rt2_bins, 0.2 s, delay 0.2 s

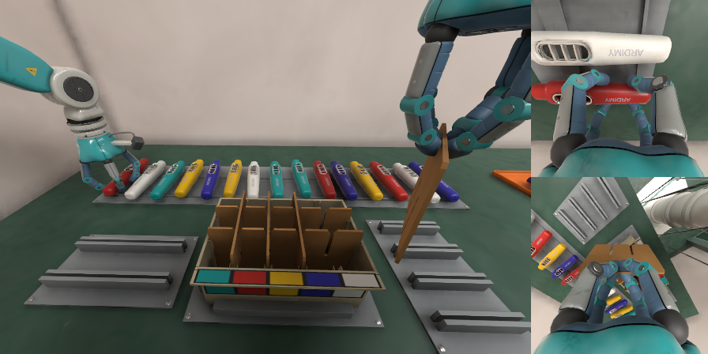R 316 -151 229, -6 -6 -100, -11 99 -5, 2, tips 0 -6 123, 7 0 123, 0 9 122, -9 0 122. L 545 361 21, 0 0 -100, -73 -69 -1, 35, tips 0 23 122, 27 0 122, 0 -25 122, -24 0 122. Base. Head 0 34. Camera 166 0 293, 83 0 -56, 0 -100 0

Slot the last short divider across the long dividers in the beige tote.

0 137 148 124 128 128 173 255 128 128 128 128 128 128 129 128 129 128 127 129 128 128 128 128 128 128 213 128 128 128 128 128 128 128 128 128 128 128 128 128 128 128 128 128
